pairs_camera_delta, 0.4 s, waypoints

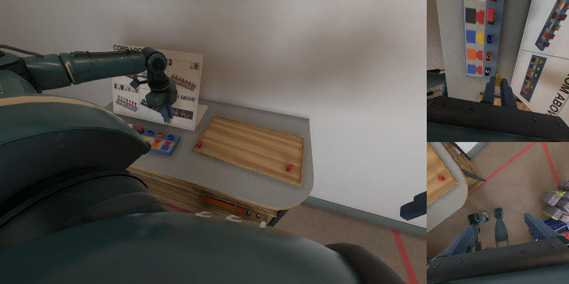R 336 130 220, 0 67 74, 77 47 -43, 110. L -171 -93 634, 1 68 74, 38 -68 62, 13. Base. Head 40 48. Camera 1282, 0 -67 -74

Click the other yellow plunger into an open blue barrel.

R: position x=+0 y=+0 z=+0 | L: position x=-70 y=+7 z=+0 rotation rx=+0.0 ry=-4.0 rz=-3.9 grip=-13 | base forward=+0 left=+0 turn_left=+0.0
